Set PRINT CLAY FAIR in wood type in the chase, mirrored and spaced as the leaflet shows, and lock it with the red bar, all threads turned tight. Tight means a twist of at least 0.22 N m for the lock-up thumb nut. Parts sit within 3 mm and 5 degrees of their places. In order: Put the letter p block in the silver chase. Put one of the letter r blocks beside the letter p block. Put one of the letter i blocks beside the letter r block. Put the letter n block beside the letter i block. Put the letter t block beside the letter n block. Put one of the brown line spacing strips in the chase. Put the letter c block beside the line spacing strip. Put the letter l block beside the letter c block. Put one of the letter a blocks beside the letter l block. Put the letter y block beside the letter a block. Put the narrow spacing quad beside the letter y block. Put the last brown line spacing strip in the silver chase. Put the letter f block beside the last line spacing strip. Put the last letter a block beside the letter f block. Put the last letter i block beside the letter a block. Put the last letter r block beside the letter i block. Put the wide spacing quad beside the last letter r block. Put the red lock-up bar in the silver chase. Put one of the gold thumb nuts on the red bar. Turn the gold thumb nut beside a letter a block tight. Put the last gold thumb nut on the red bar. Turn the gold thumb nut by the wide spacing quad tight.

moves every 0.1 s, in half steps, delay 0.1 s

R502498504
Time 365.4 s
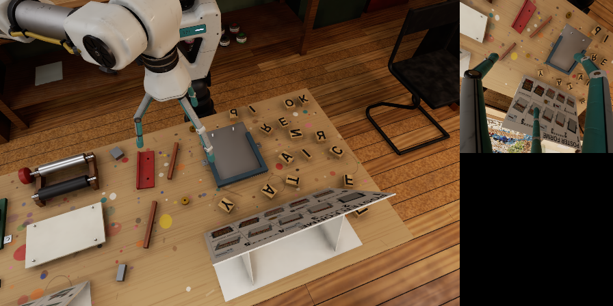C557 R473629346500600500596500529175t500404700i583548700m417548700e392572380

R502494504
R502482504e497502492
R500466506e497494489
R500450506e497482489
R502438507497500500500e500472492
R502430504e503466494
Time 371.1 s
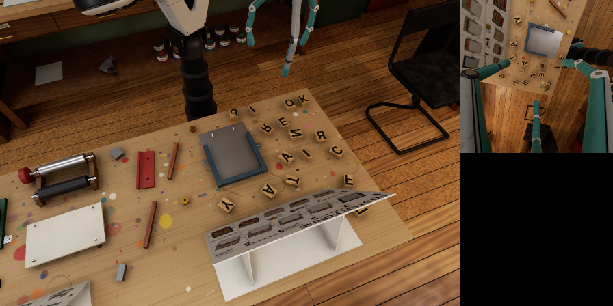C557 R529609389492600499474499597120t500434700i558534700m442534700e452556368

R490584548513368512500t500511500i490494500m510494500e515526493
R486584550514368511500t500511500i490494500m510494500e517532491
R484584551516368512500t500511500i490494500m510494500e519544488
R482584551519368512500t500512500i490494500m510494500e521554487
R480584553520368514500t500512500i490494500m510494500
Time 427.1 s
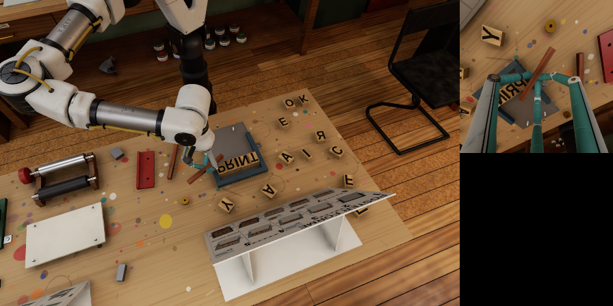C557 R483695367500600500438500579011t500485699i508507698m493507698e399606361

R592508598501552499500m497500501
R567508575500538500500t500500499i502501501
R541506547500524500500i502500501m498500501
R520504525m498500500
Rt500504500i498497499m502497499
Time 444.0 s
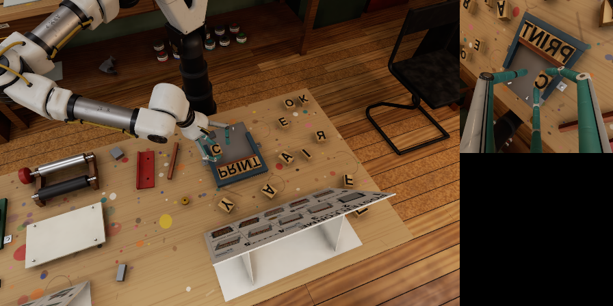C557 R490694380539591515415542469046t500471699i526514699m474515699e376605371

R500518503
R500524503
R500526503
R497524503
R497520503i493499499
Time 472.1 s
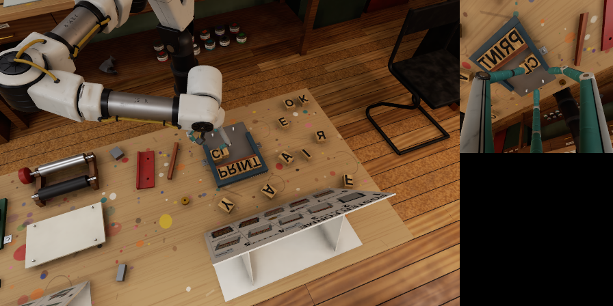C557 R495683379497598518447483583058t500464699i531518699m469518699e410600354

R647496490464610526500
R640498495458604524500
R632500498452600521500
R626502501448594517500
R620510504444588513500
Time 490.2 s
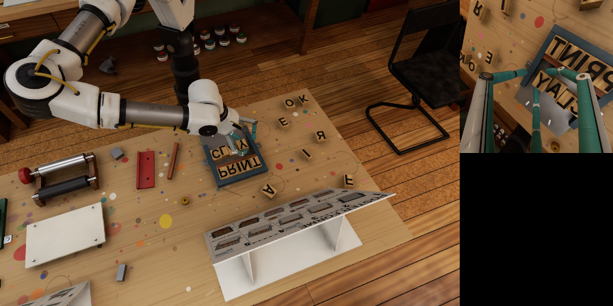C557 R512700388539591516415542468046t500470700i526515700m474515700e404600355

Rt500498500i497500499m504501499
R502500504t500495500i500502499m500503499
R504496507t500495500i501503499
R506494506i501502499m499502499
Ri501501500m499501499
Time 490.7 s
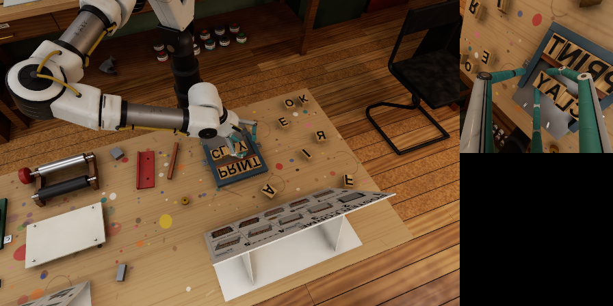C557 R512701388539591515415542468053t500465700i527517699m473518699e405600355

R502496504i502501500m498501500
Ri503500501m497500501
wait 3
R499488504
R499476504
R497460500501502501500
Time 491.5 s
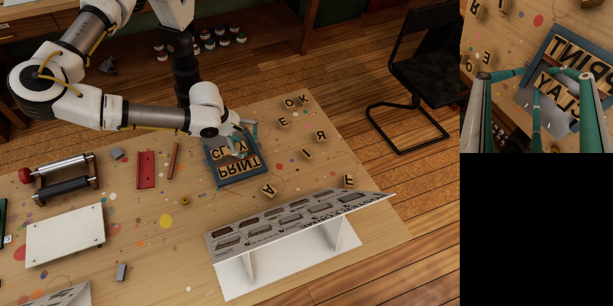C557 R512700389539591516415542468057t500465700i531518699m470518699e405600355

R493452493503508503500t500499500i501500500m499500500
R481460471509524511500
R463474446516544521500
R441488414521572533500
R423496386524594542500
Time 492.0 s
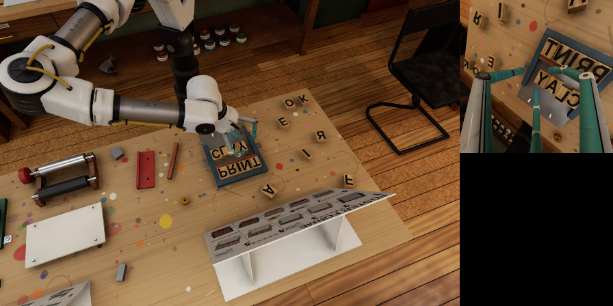C557 R508693383535592515409537484059t500464700i531518699m469518699e400596357

R409500372524608547500
R402502365520614549500
R397502364515618548500e479492508
R394500364510620548500
R393500366503620547500
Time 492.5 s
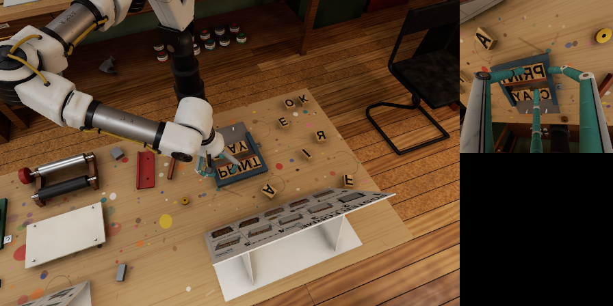C557 R488695356513598511419505558059t500464700i531518699m469518699e395592359

R390498369497620547500
R390498371490622546500
R388496374484622546500
R388496377477620544500
R388494377471620542500
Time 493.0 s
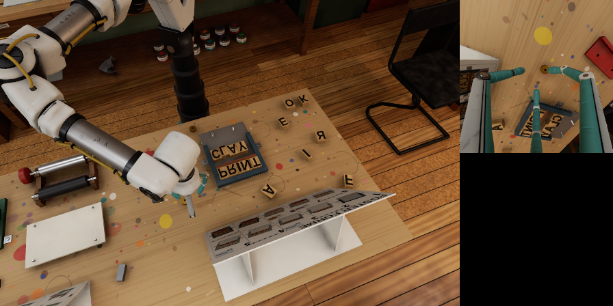C557 R464695329489599507492492599059t500464700i531518699m469518699e396592358

R389494381464618541500
R389492384460618539500
R391492388454616539500
R394492391450614538500
R401496395444608535500
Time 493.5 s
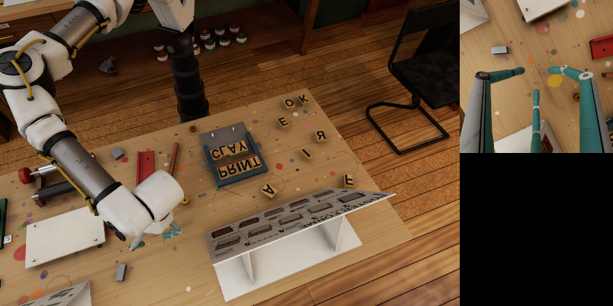C557 R440694304465594503567523571059t500464700i531518699m469518699e401596356

R407500401443600534500e555536483
R424506420448580528500e556534484
R443508441458560521500
R467506466473536513500
R483502483485518507500
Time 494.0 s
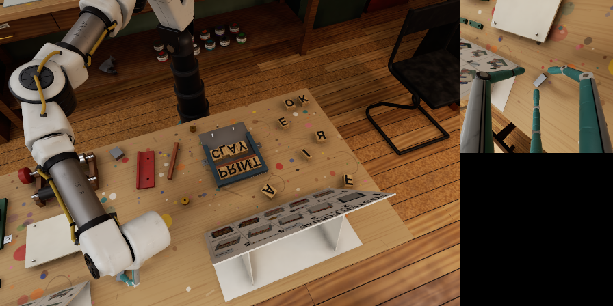C557 R422695285447585500584553506059t500464700i531518699m469518699e409601354

hold
hold
hold
hold
hold
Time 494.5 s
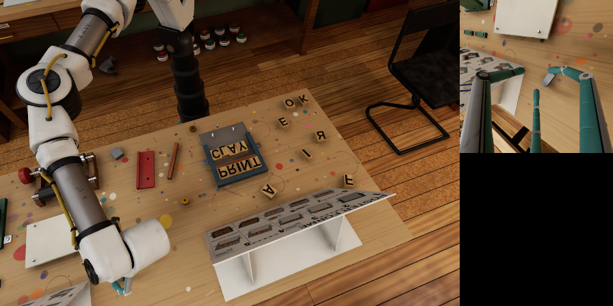C557 R421695284445584499584555503059t500464700i531518699m469518699e410602354

R500504506499502499500
R499514507499504499500
R499530507
R497540506500504500500
R499538504500504500500
R499530504t500503500i497499500m502499500
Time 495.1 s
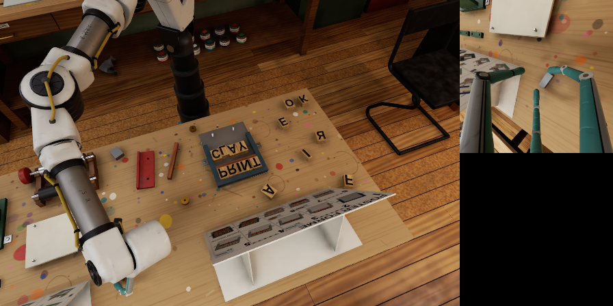C557 R421700284446584500584554501059t500464700i531518699m469518699e412604353

R500516506t500505499i494497499m505497499
R502508504t500514497i483491496m517490496
Rt500502500i498499500m503498500
R503498503t500504500i492496499m508496499
Rt500509498i483492496m517493496
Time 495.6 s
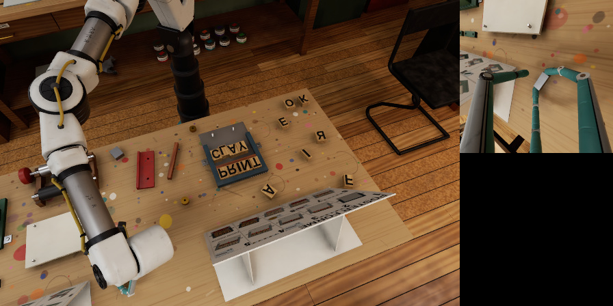C557 R421704285446584500584554500044t500472699i526513699m474513699e414606353

Rt500514496i479490494m520491494
Rt500494502i500504501m501504501
Ri500508501
Ri500509501m501507501
hold
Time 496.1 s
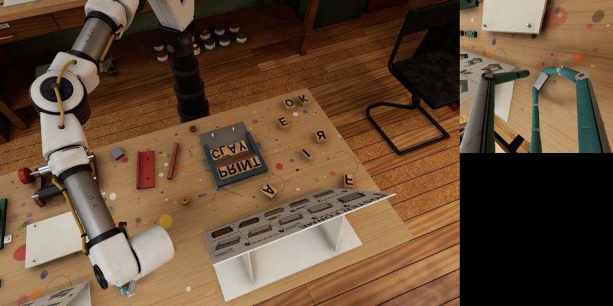C557 R422704285446584500584554500046t500472699i526514700m474514700e414606353

R499494504m502503500
R499488504i498501500
R499468504i497500500m502501500
R499448504i497499500m502499500
R499440504i496498500
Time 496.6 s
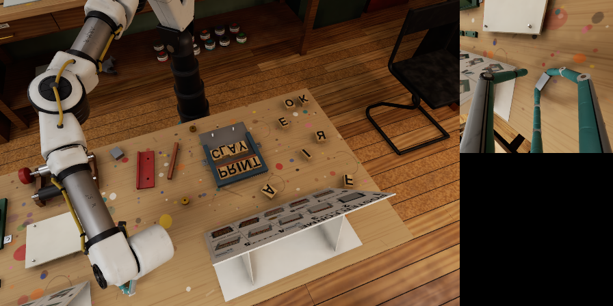C557 R422700284446584500584554500049t500471700i526518700m474518700e412604353

R499446504i496498499m503498499
R499462504i497497499m504498499
R500478503i497497499m504497499
hold
Ri496498499m504498499
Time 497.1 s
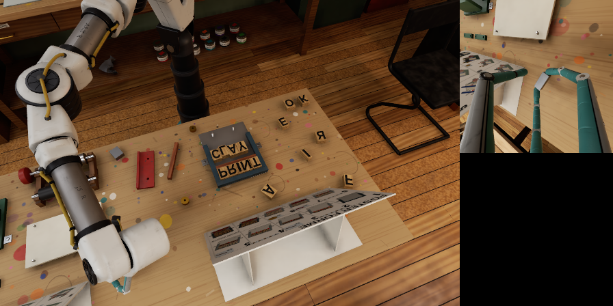C557 R422693285446584500584554500047t500471700i526515700m474515700e410602354

hold
Rm505498499
Ri495499499
hold
R502494507501498499500
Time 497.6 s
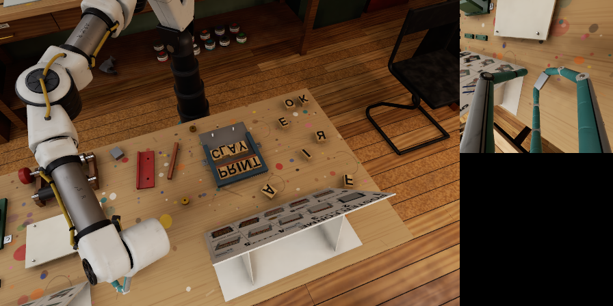C557 R422693285446584500584554500046t500471700i526514700m474514700e410602354

R506492511506492497500
R519490526514478491500i494499499m505499499
R538490547526458484500
R559492572539436476500m506499498
R579496594549416469500
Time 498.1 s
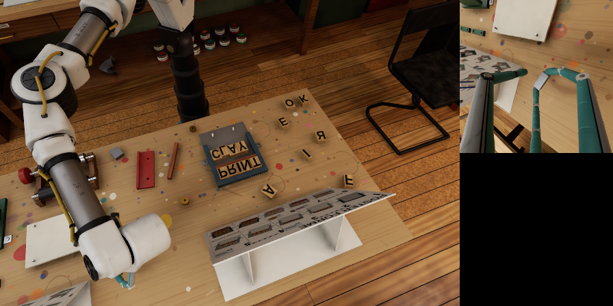C557 R426693289450587500586549517046t500471700i526514700m474514700e406599355

R592498606551402463500i494500498
R602500613550394459500
R606502617547390456500
R609502620541388456500m506500499
R609500623534386455500i493499499
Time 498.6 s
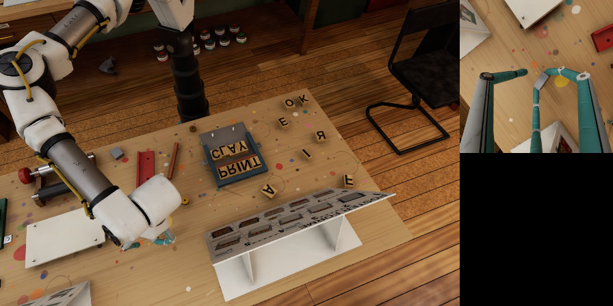C557 R447694310473596504557513581046t500471700i526515699m474514699e397593358

R610500626530386454500e478492509
R611498627523384453500e479496508
R611498630516384451500m507499499
R611496630509384450500
R610496634503384448500
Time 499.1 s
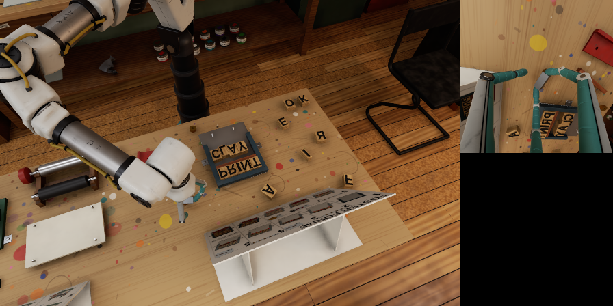C557 R472694335499600509479491597046t500471700i526515699m474514699e394591359

R608494636497384448500
R607492637490384447500
R606492641483386445500
R601492643477388445500i492499500
R599494643472390443500
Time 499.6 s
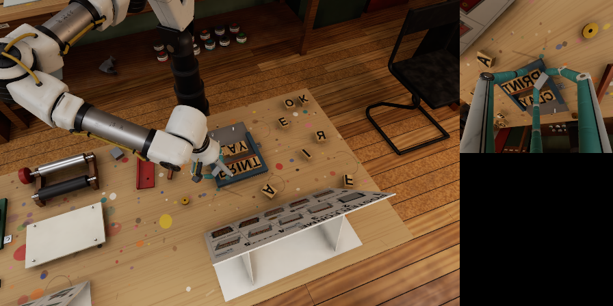C557 R496694362526596514415515550046t500471700i526515699m474514699e395592359

R594498642466394443500i492498499m508500499
R584504629466406449500
R568508609468424456500
R547510578476446467500m508499499
R525508549485468481500m508498499
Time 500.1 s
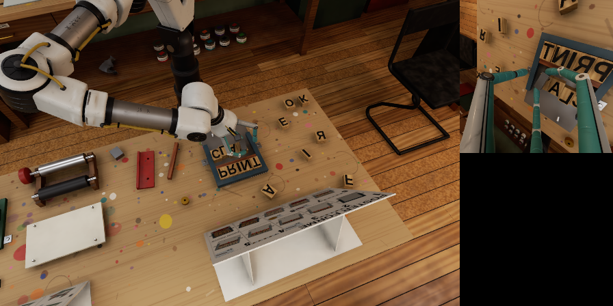C557 R515694388547586518415550482046t500471700i525515700m474515700e401597356

R512504525493484490500i492498498
Rm509498499
hold
R499498504i492499498
Rm509498498
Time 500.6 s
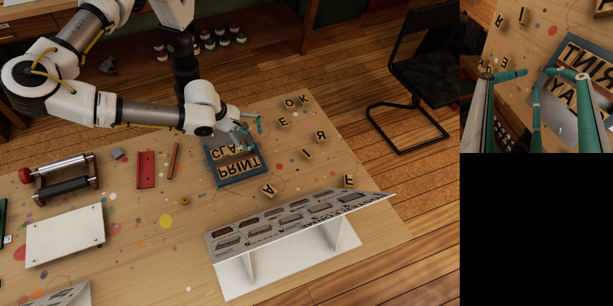C557 R518695392551584519421554471046t500471700i525514700m474515700e403598356

hold
Ri492499498m509497498
hold
Ri491499497m509498497
Rm509498497
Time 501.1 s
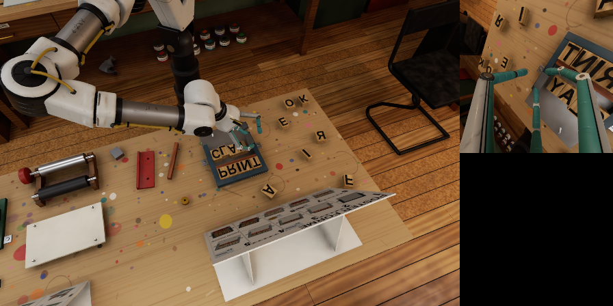C557 R518695392551584519421554471045t500471700i526514699m475514700e402598356

R500498503
R499504501501502499500
R496508502503504500500
R496514502503504500500
R493514502503504500500i490499499
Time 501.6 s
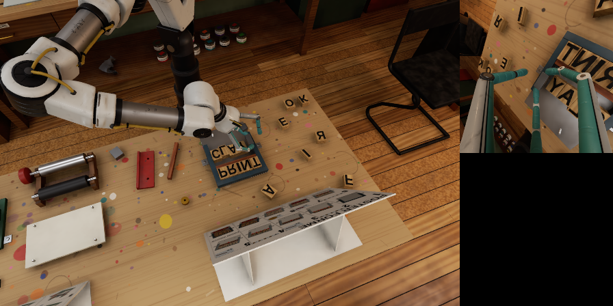C557 R517696391551584519421555473045t500471700i526514699m475514699e402598356

R493510502
R493504502
R493500502
R497500503
R497504503
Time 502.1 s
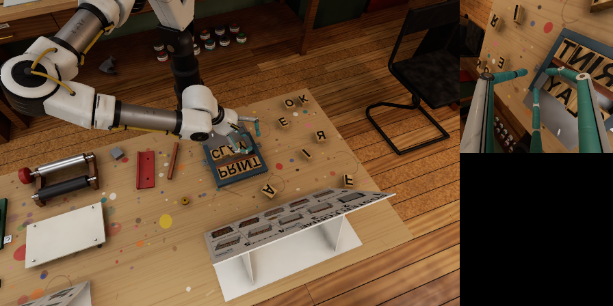C557 R516698391552583519421555474045t500471700i526515700m475514699e402598356

R499510504m509499499
R499518504
R500520506
R502518504i490499498m510499498
R503512506
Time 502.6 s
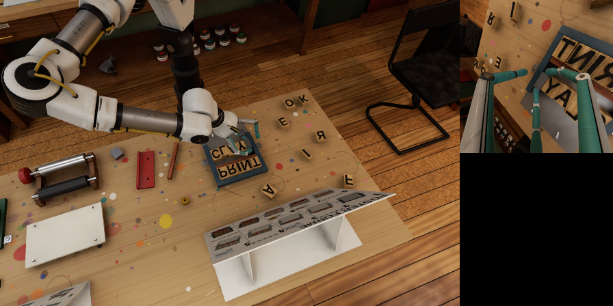C557 R516701391552583519421555474045t500471700i525515700m474515700e403600356

hold
R500502506
Ri490498498
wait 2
Rm511498498
hold
R500498506
Rm511498497
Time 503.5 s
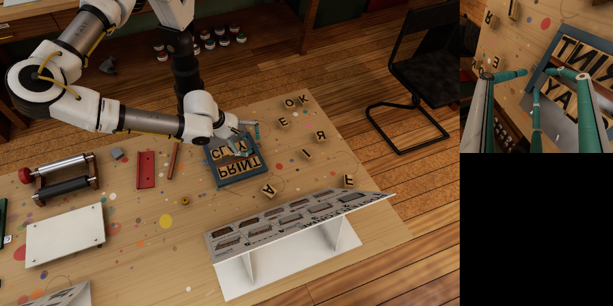C557 R517702391552583519421555474045t500471700i526514700m475514700e404600356

hold
Ri489499498
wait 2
Rt500495500i494502498m505501498
R502496504t500494500i496503498m504502498
R503496506i497503499m503503499
R503496506i498502499m502502499
R503496506
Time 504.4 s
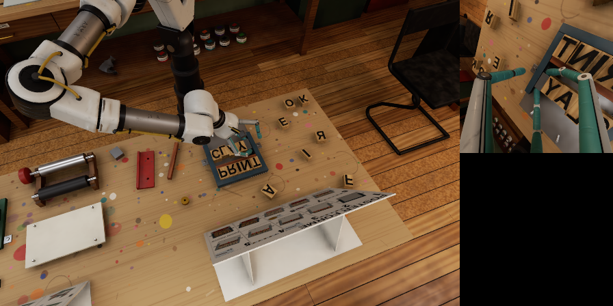C557 R517702391552583519421555474052t500465700i526517699m474518699e404600355

R503496506i499501500m501500500
Ri500501500
Ri501500500m500499500
Ri501500500m499499500
Ri501500501
Ri503499501m498500501
Rm497500501
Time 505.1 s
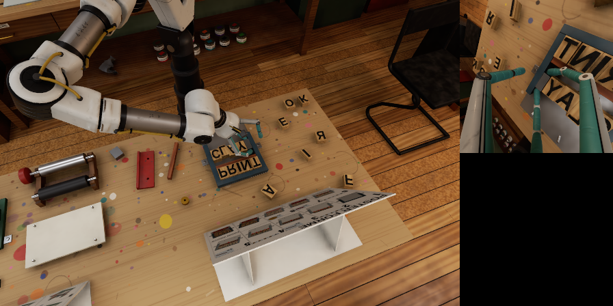C557 R517702392552583519421555474056t500465700i529518699m471518699e404601355

R499486504
R499466504
R497436503
R496408502
R480406492
R456428480e430454527
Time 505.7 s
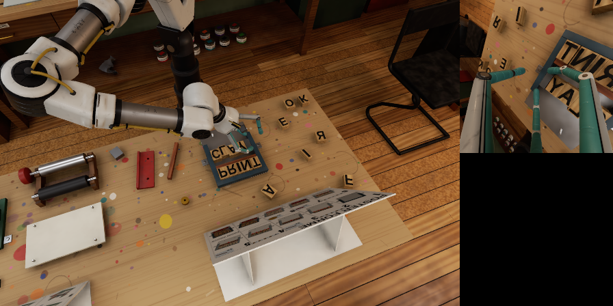C557 R517692391552583519421555474057t500465700i530517700m470517700e400596357

R427458464
R402482449
R400494446
R414500454
R443500470
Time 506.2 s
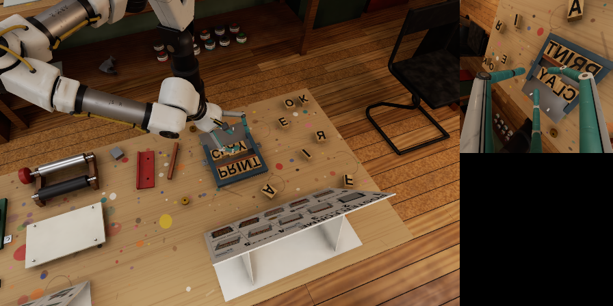C557 R499685382552583519421555474057t500465700i530517700m470517700e383584366

R470500485
hold
hold
hold
hold
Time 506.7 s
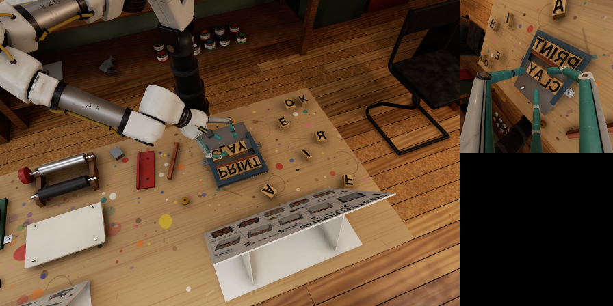C557 R496685379552583519421555474057t500465700i530517700m470517700e380583368

B501502499
B505508498
B510516496
B515526493
B520534490
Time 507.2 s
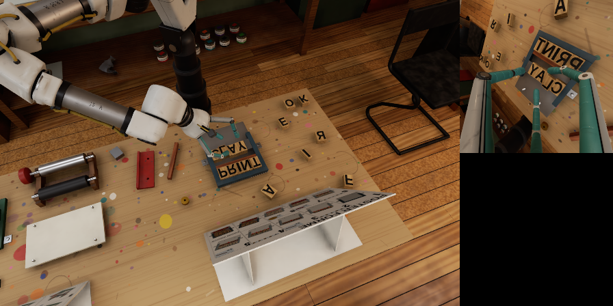C557 R499686382552583519421556475057t500465700i530517700m470517700e384582373

B525542488
B528548486
B531553485
B534556484
B536558483
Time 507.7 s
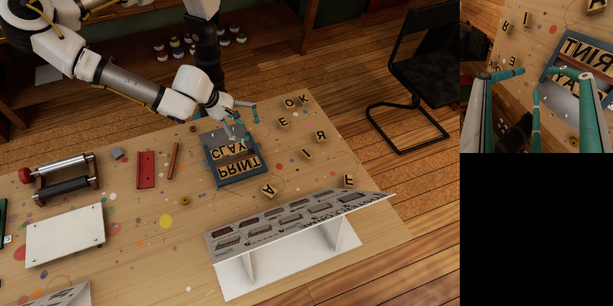C557 R521685400553583516419555479057t500465700i530517700m470517700e402582394

B537559482
B536560482
B535559483
B534556484
B531552485
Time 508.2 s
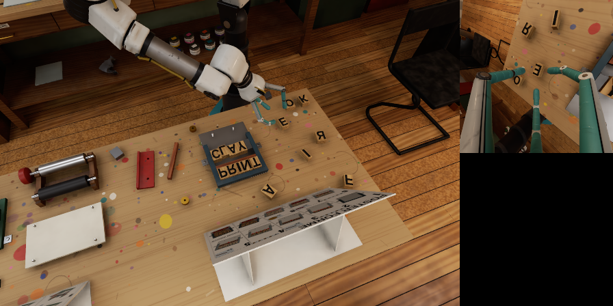C557 R542685414554583513418555484057t500465700i530517700m470517700e426583418

B528547487
B524540489
B520532490
B514524493
B509516495
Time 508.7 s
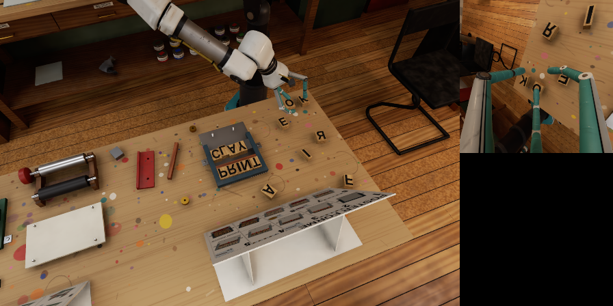C557 R558685424554584510417555487057t500465700i530517700m470517700e441583432

B504507498
hold
hold
hold
hold
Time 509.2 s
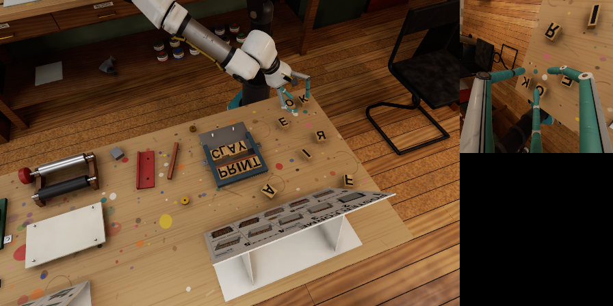C557 R558686424554583510418555488057t500465700i530517700m470517700e442583433

hold
hold
hold
hold
hold
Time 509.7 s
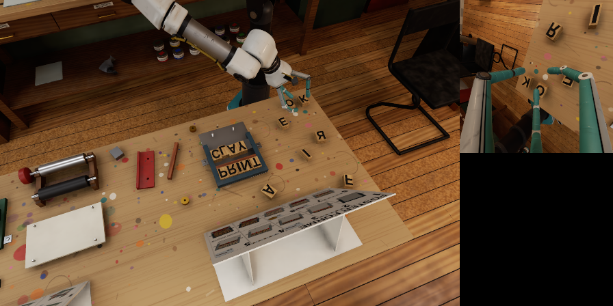C557 R559685424554583510417555488057t500465700i530517700m470517700e443583433

R489498497500502503500t500505500i496497500m505497500
R471500489500502506500t500511500i491495500m509495500
R438500475502504510500t500505499i494496499m506496499
R407502461500506514500t500516496i480489494m520489494
R381504451502510518500t500503500i497499500m503499500
R366506444501512523500t500509498i490494497m510494497
